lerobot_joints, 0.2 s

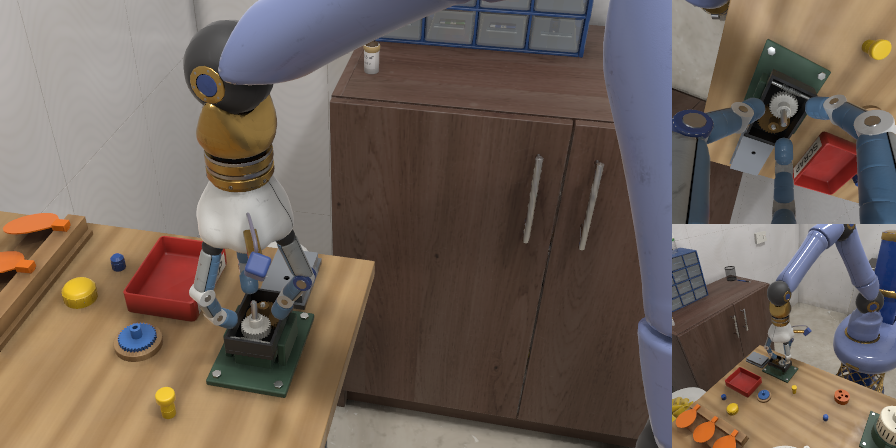R joints 53 24 41 106 -19 56 -7, 465 -153 84, 0 0 -100, 100 5 0, 41, tips 0 -28 147, 26 15 147, -25 14 147. Torso joints 430. Camera 188 353 600, 28 -75 -60, -94 -34 -1
{"j1.pos": 53.4, "j2.pos": 24.4, "j3.pos": 40.6, "j4.pos": 105.9, "j5.pos": -18.6, "j6.pos": 56.3, "j7.pos": -7.5, "grip.pos": 29, "thumb_x.pos": 0.0, "thumb_y.pos": -27.5, "thumb_z.pos": 146.8, "index_x.pos": 25.5, "index_y.pos": 14.9, "index_z.pos": 146.8, "middle_x.pos": -24.6, "middle_y.pos": 14.1, "middle_z.pos": 147.0, "t1.pos": 429.8}

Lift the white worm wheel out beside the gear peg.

{"j1.pos": 53.1, "j2.pos": 24.9, "j3.pos": 40.2, "j4.pos": 106.5, "j5.pos": -19.2, "j6.pos": 55.3, "j7.pos": -7.1, "grip.pos": 16, "thumb_x.pos": 0.0, "thumb_y.pos": -19.6, "thumb_z.pos": 146.8, "index_x.pos": 17.8, "index_y.pos": 10.4, "index_z.pos": 146.7, "middle_x.pos": -17.0, "middle_y.pos": 9.7, "middle_z.pos": 146.9, "t1.pos": 429.8}
